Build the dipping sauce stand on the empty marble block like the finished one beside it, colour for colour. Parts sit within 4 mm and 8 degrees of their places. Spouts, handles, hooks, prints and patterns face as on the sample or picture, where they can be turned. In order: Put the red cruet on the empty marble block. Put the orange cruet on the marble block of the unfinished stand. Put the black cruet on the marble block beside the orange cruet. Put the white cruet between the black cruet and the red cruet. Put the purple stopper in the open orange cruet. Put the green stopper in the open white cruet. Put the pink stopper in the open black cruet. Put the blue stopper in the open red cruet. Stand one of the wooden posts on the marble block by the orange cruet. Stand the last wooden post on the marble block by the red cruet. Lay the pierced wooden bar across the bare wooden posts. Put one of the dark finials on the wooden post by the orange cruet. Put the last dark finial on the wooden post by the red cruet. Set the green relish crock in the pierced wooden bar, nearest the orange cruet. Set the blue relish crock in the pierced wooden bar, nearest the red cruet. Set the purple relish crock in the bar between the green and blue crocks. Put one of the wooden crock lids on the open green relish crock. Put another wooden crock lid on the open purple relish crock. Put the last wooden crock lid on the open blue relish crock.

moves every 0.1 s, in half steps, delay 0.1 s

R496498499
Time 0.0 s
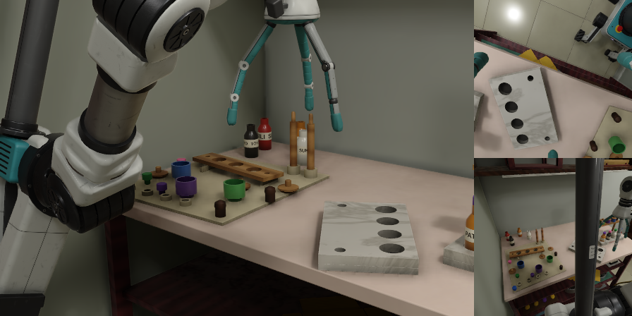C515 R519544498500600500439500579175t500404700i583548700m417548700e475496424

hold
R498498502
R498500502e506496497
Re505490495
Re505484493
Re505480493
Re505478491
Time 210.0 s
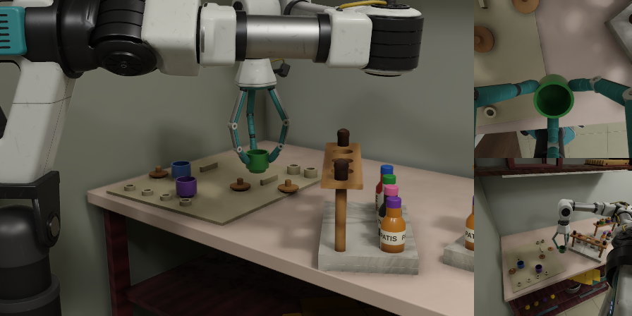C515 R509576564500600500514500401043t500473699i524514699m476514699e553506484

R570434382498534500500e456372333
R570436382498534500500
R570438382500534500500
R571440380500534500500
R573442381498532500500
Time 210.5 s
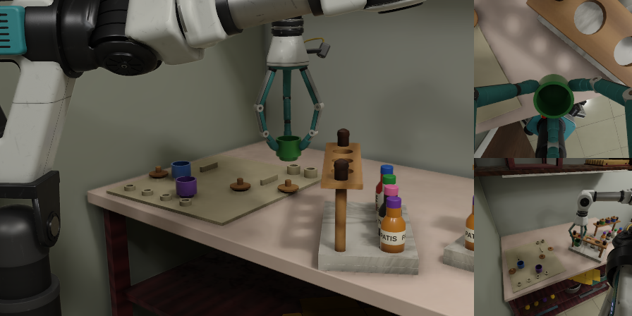C515 R523565544500600500494500400043t500473699i524514699m476514699e545487458

R573444381498532500500e407450368
R572452383498532500500e411470385
R567462390498530500500
R550484414498526500500
R532508446498520500500
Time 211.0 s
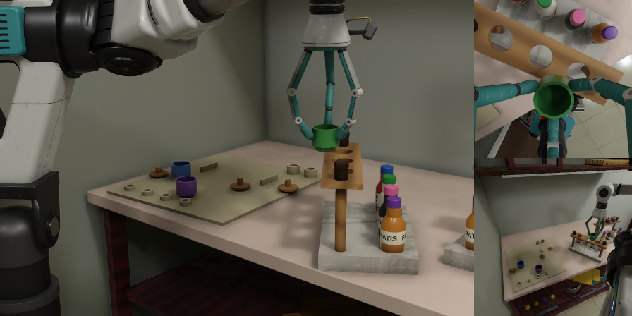C515 R537556521500600499472499404043t500473699i524514699m476514699e528476433

R516530474500514500500
R505542491500512498500
R500534498
hold
Rm515490495
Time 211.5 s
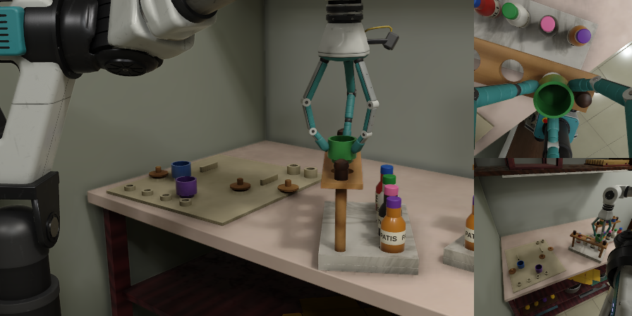C515 R542561514500600499462500408043t500473699i524514699m476514699e523476428

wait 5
R498498502
hold
hold
R499502504500500502500
R499506504
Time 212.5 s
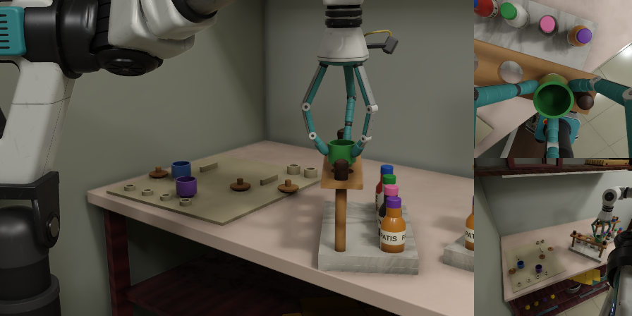C515 R542561514501600499461500408043t500473699i524514699m476514699e523476428

R499510504
R500510502
R500510500
R498510500
R496514501
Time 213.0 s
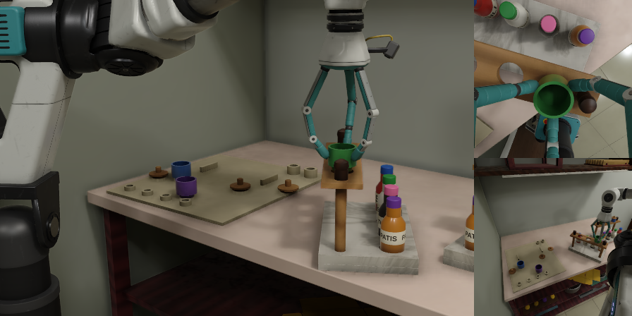C515 R542564514500600499461499408043t500473699i524514699m476514699e524477429

R496514501
R496512501
hold
hold
Rt500511498i485490495m516491495
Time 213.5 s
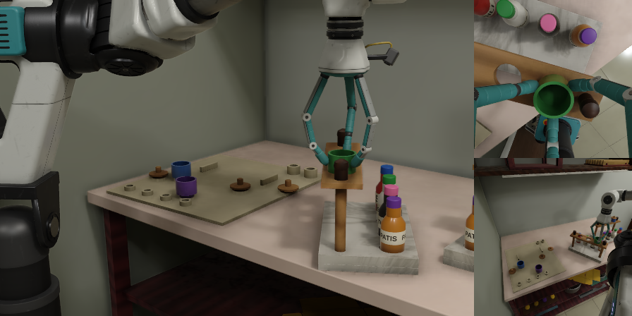C515 R542566515500600499461499408043t500473699i524514699m476514699e524477429

hold
hold
Rt500506499i493495498m508495498
Rt500501500i500501500m500500501
Rt500499500i501501500m499501500
Rt500499500i501501500m499501500
Rt500498500i501501500m498501500
Rt500497500i502501500m498501500
Rt500494500i505502500m495503500
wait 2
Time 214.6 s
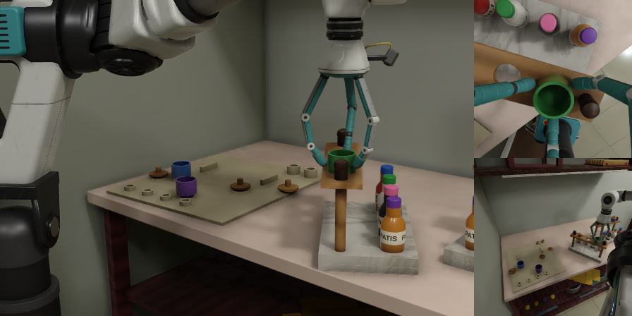C515 R542566515500600499461499408057t500466699i530517699m470517700e524477429

Rt500499500
R498486502t500499500
R498466502
R498446502500498500500
R496428501500496500500e494496497
R488432511500492500500
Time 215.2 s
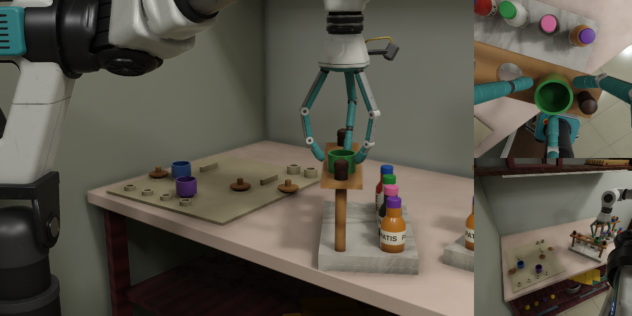C515 R542561515500600499462499408059t500464699i531518699m469518700e523476428

R480448526500492500500
R465474548500488500500
R447496576498486500500
R430510598500482500500
R420520612500480500500
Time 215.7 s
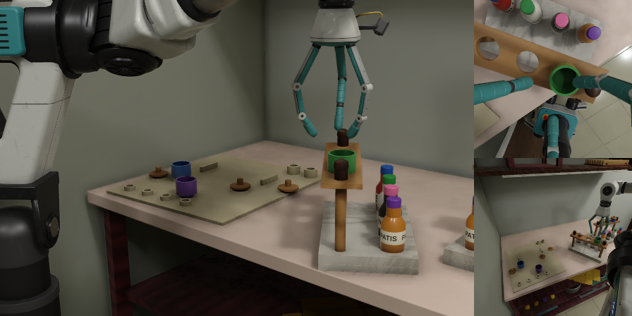C515 R537554522500600499469499405059t500464699i531518699m469518700e530476436

R415526618500478500500t500498500i502501500m499501500e590546623
R415530620502478500500
R413532619502478502500
R413532619502478502500
R413534619502478500500
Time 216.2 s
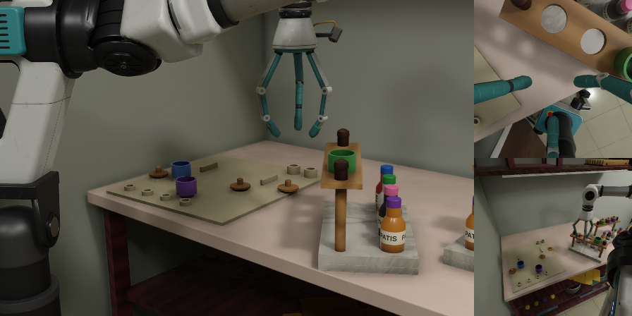C515 R521560545500600499483499402062t500463699i532518699m468519700e547488464

R413534619502478500500
R413534619502478500500
R411534619502478500500
R411534619502478500500e476638678
R409536619500478500500e466592663
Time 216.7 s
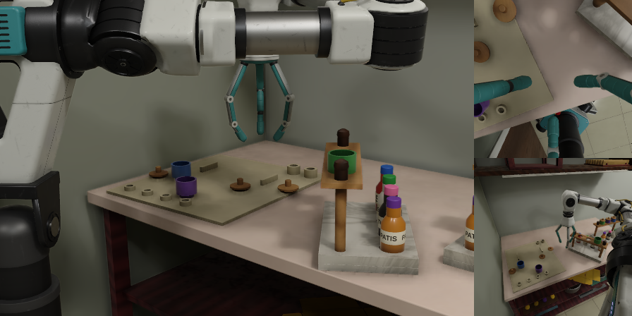C515 R505567568499600499498499400062t500462699i533518699m468519700e552520501

R411536617500478500500e460546648
R411536617502478498500e458516634
R414536615502478498500e455502623
R414536615502478498500e450500618
R416536616502478500500e442508613
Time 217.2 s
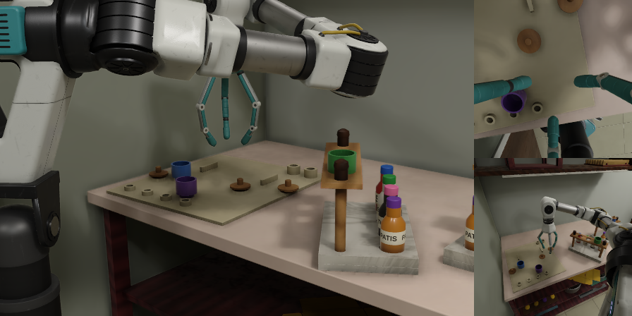C515 R488575592500600499512499401062t500462699i533518699m468519700e542526530

R416536616502478500500
R416538616502478500500
R416538616502476500500
R416538614504478501500
R421538608504478501500
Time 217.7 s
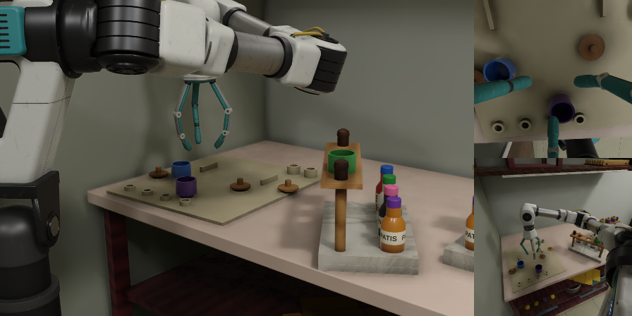C515 R472582615500600498527499404062t500462699i533518699m468519700e527529552

R434538588504482501500
R453542560502486500500
R473536535502490498500
hold
hold
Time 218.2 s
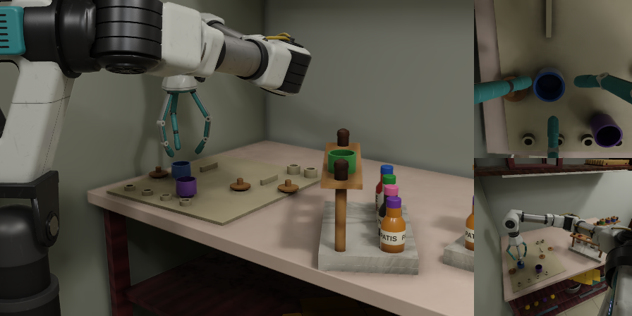C515 R462590629500600499538499407062t500462699i533518699m468519700e517532561

R498502500502500500500
hold
R498498498
hold
hold
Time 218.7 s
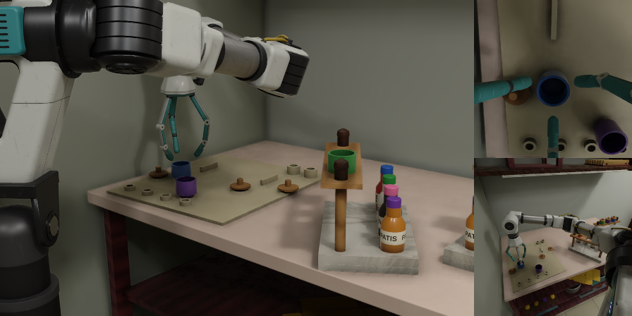C515 R461591630500600500538500408062t500462699i533518699m468519700e517532561

hold
R499496496
R499496494
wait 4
R496508497
R494518497
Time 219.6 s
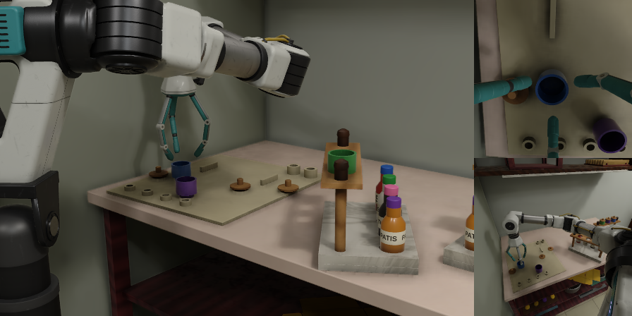C515 R462591629500600500538500407062t500462699i533518699m468519700e517532561

R492532497
R494540497
R494540497
R496534497
R496522497
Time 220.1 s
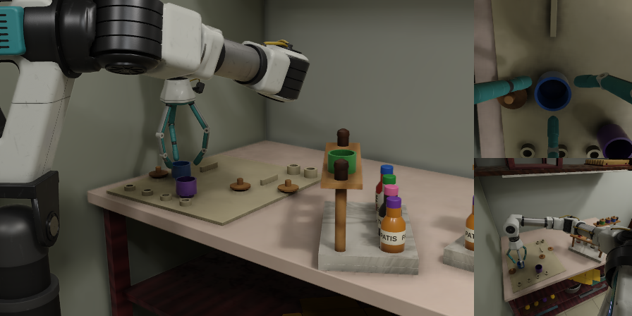C515 R461597629500600500538500407062t500462699i533518699m468519700e517535560

hold
hold
Rt500502500i498499500m502498500
R498498498t500504500i496498500m504497500
Rt500504500m504497500
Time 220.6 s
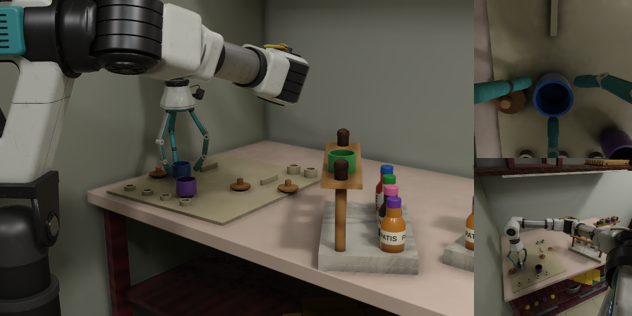C515 R461600629500600500538500407060t500463699i532518699m469518700e517536560

Rt500504500i496498500m505498500
Rt500504500i496498500m505498500
Rt500504500m505498500
Rt500504500i496498500m504497500
R498498498500500498500t500504500i496498500m504497500
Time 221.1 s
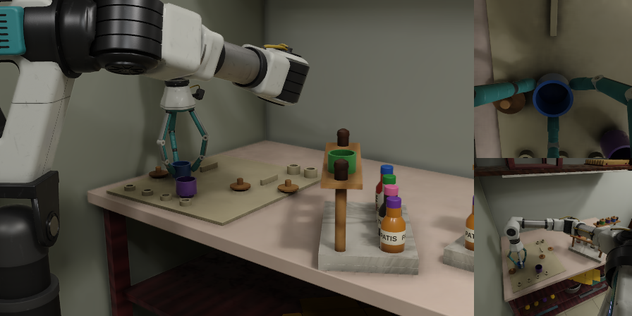C515 R461600629500600500538500407046t500470699i526515699m476514700e517536560

Rt500501500i499499500m502499499
Rt500505499i494496499m508495498
Rt500510497i487493496m514492495
Rt500512497i484491495m516490495
hold
R498496500
hold
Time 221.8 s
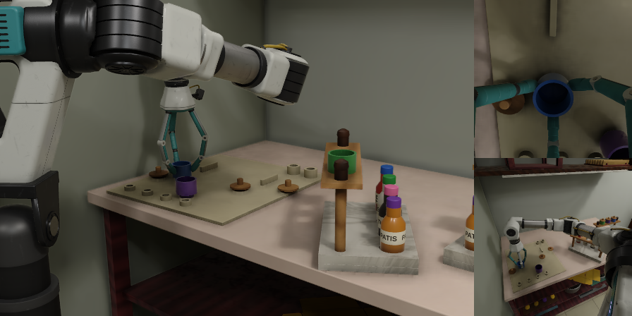C515 R461600629500600500538500407043t500472699i525514699m477513699e517536560

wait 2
R498476498500504500500
R499454496500508500500
R506430489500516500500
R517418478500522500500
R542420455500530500500
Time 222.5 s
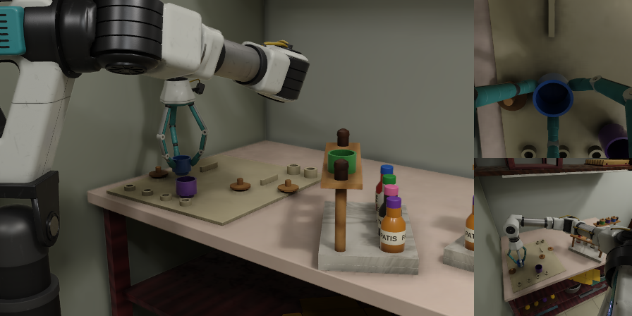C515 R461594628500600500533500406043t500472699i525514699m477513699e518533560

R566428432500538500500
R587440413500542500500
R598446402500544500500e592460403
R603448397500546500500e594454390
R605450395498546500500
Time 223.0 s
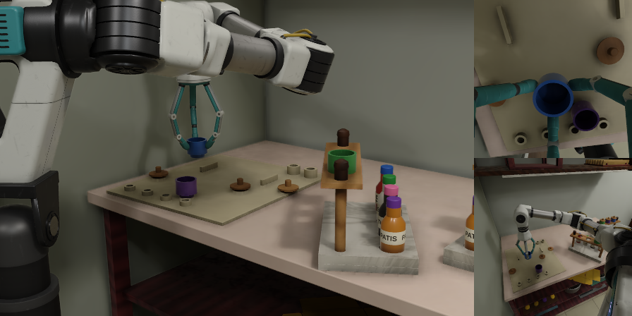C515 R476581615500600501508501400043t500472699i525514699m477513699e533526545

R603450395498546500500
R603450397498546500500
R603450397498546500500
R603450395498546500500
R603450395498546500500
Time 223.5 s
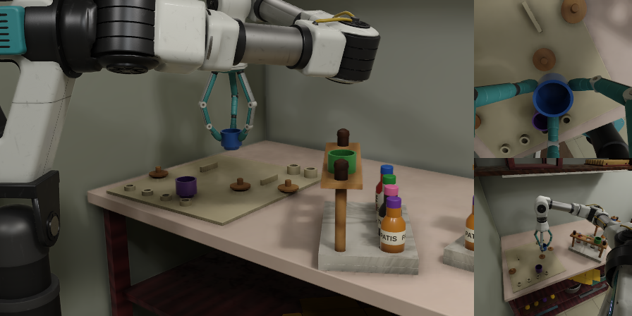C515 R497572595500600501477501403043t500472699i525514699m477513699e547519521

R603450395498546500500
R603450397498546500500
R603448397498546500500
R603448397500546500500
R603450397500546500500
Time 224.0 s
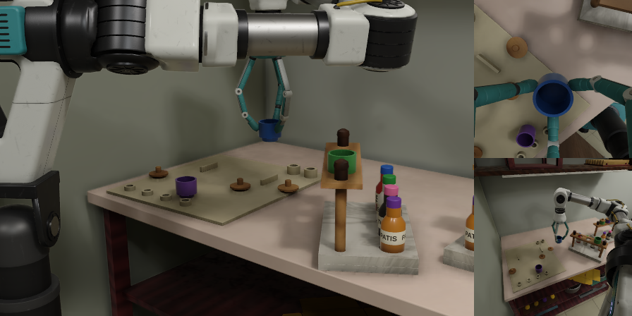C515 R516564577500600500451500413043t500472699i525514699m477513699e552511499

R603450395500546500500
R603450397498546500500
R600456401498544498500
R591466407498540498500
R570492427498534498500
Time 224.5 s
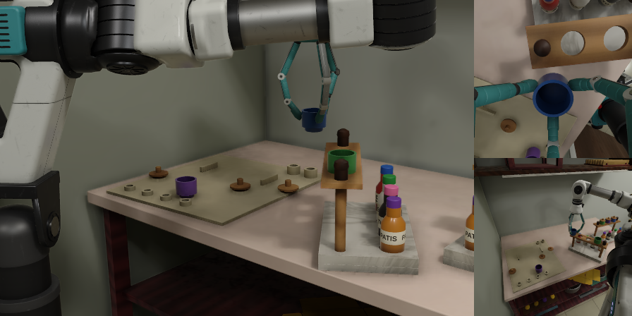C515 R536555557499600500426500432043t500472699i525514699m477513699e551500471

R547518448498528500500
R524540473500524500500e487492462
R510550489500518500500
R503538496500512498500m516492495
R498522498
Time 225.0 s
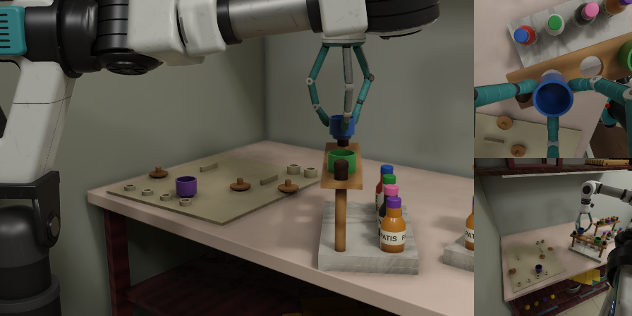C515 R547558547500600500414500448043t500472699i525514699m477513699e547496459

hold
hold
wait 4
R496496499
hold
hold
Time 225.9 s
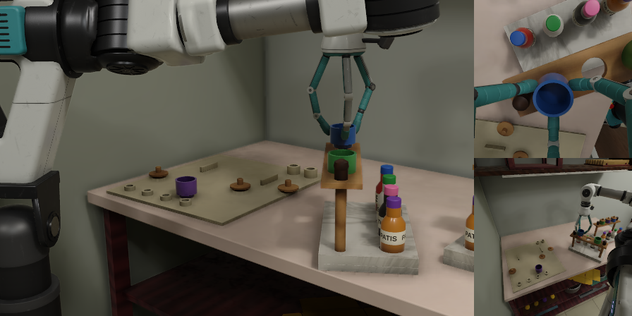C515 R547561547500600500413500450043t500472699i525514699m478514699e547496459

R496502501i484492495m515491495
R498506502502500502500
R498510502
R498510500
R498510500
R496510497
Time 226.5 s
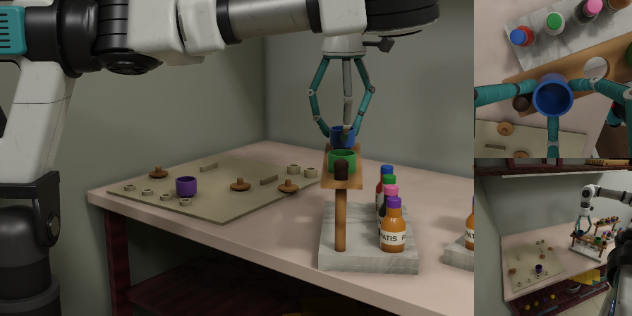C515 R547563548499600500413500450043t500472699i524514699m477513699e547496459

R496512497
R496514497
hold
R498506500
R498500500
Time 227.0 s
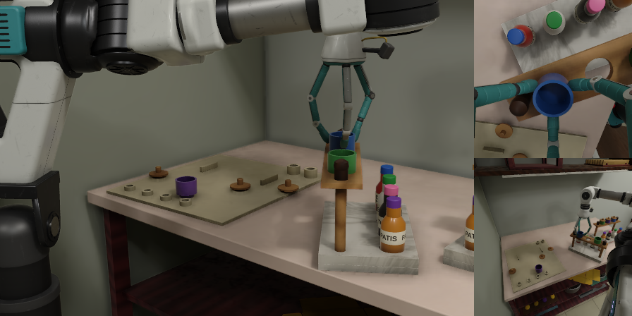C515 R547566548499600500413500450043t500472699i524514699m477513699e547496458

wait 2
Rt500506499i492496498m508496498
Rt500499500i500500501m500500501
Ri501500500m499500500
Rt500498500i501501500m499501500
Rt500498500i501501499m498501499
Rt500497500i502501500m498501500
Rt500495500i504502500m494503500
hold
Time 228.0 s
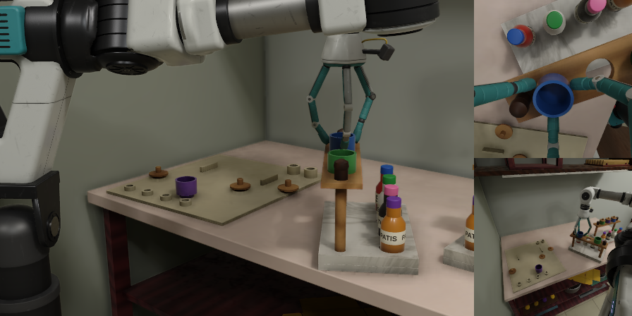C515 R547566548499600500413500450052t500467699i528516699m473516699e547496459

hold
Rm498501500
R496486497i501501500
R496468497
R496446499500498500500
R496428499500492500500
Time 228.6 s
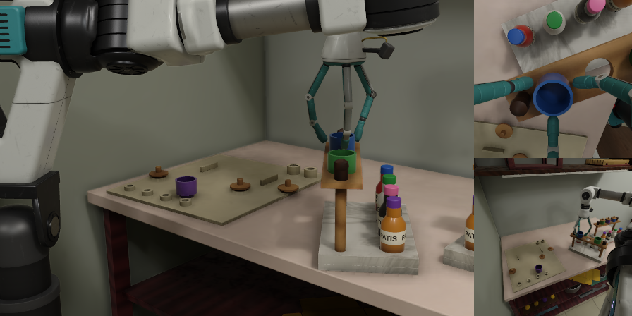C515 R547565548499600500413500450058t500465699i531518699m469518699e547496458

R485430506500486500500
R470450516500482500500
R443478531502476500500
R415506549502470500500
R391526562502464500500
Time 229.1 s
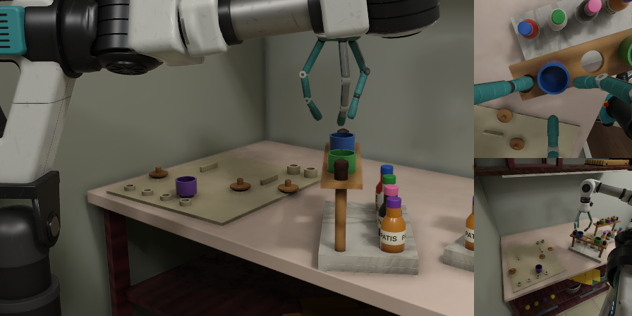C515 R542554551499600501419500441059t500465699i531518699m469518699e549497464

R379538570502460502500
R375544572504458503500t500498500i502501500m498501500
R373548572504456503500
R373550570504456501500
R373550572504456501500
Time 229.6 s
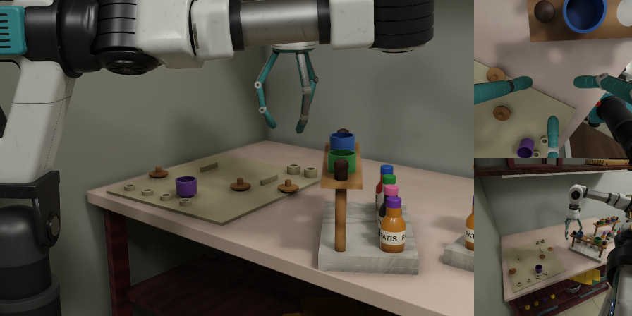C515 R519562564498600502438500422062t500463699i532519699m468519699e553506484

R375552572504458501500
R375552572504458501500e489554624
R375552570504458501500
R375552570506458501500
R375554570506458501500
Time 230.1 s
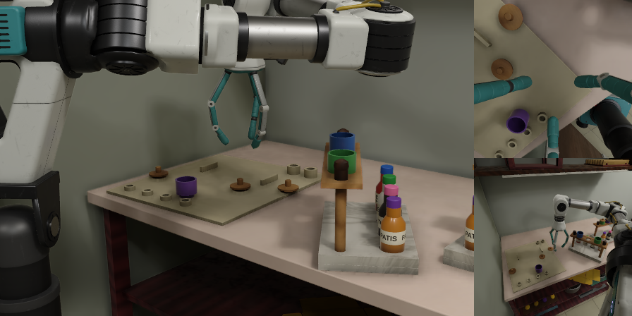C515 R498572577497600503460502408062t500463699i532519699m467519699e551515506

R375556570506458501500
R380556566504458501500
R388554564504462501500
R410550550504466501500
R439548532504474501500
